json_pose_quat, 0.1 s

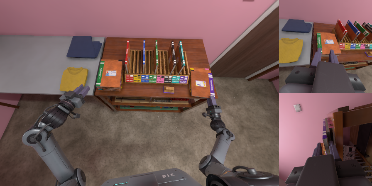R 387 -595 33, 99 -14 1, 1 0 -100, 28. L 496 272 255, 83 -34 -44, -37 -93 0, 28. Base. Camera 216 -8 789, 36 -5 -93, -14 -99 0
{"right": {"position": [0.387, -0.595, 0.033], "rotation": [0.468, -0.461, 0.530, -0.536], "gripper": 0.028}, "left": {"position": [0.496, 0.272, 0.255], "rotation": [0.103, 0.832, -0.159, 0.521], "gripper": 0.028}, "base": [0.000, 0.000, 0.000]}

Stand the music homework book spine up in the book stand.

{"right": {"position": [0.396, -0.597, 0.033], "rotation": [0.464, -0.461, 0.535, -0.536]}, "left": {"position": [0.495, 0.273, 0.255]}}
